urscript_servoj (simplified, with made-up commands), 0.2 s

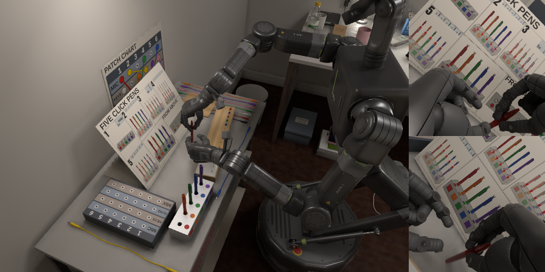R joints 101 10 -102 77 63 -58 63, 608 52 883, 2 2 -100, 96 27 3, 1, tips 15 37 124, 24 53 125, 6 54 125, -10 42 57, -22 41 52. L joints 23 19 -12 104 45 -42 66, 589 109 884, 34 -91 -25, -93 -37 7, 11, tips 15 -28 124, 16 -65 126, 7 -43 74, -10 -40 66, -22 -39 59. Torso joints 228. Base. Camera 441 916 1695, 10 -71 -70, -99 -14 0
right: servoj([1.7542, 0.1700, -1.7791, 1.3393, 1.0979, -1.0070, 1.1052])
right: rq_move(251)
right: set_thumb([0.015, 0.037, 0.124])
right: set_index([0.024, 0.053, 0.125])
right: set_middle([0.006, 0.054, 0.125])
right: set_ring([-0.010, 0.042, 0.057])
right: set_little([-0.022, 0.041, 0.052])
left: servoj([0.4095, 0.3319, -0.2109, 1.8068, 0.7776, -0.7340, 1.1439])
left: rq_move(227)
left: set_thumb([0.015, -0.028, 0.124])
left: set_index([0.016, -0.065, 0.126])
left: set_middle([0.007, -0.043, 0.074])
left: set_ring([-0.010, -0.040, 0.066])
left: set_little([-0.022, -0.039, 0.059])
set_torso([0.228])
set_base([0.000, 0.000, 0.0000])

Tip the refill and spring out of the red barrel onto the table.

right: servoj([1.7557, 0.1633, -1.7777, 1.3267, 1.1120, -1.0136, 1.0906])
right: rq_move(255)
right: set_thumb([0.015, 0.041, 0.122])
right: set_index([0.023, 0.049, 0.124])
right: set_middle([0.006, 0.052, 0.124])
right: set_ring([-0.010, 0.043, 0.057])
right: set_little([-0.021, 0.041, 0.052])
left: rq_move(226)
left: set_little([-0.021, -0.039, 0.059])
